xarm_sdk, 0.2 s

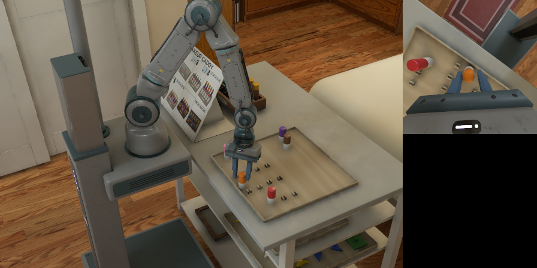R 316 -235 58, -13 -10 -99, -64 77 0, 35. Camera -311 -1345 1161, 33 74 -59, 90 -44 -5
arm.set_servo_cartesian([315.8, -234.8, 58.0, 179.8, -9.7, -140.1])
arm.set_gripper_position(274)

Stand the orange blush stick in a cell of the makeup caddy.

arm.set_servo_cartesian([314.3, -232.2, 59.0, 179.7, -9.7, -140.1])
arm.set_gripper_position(3)
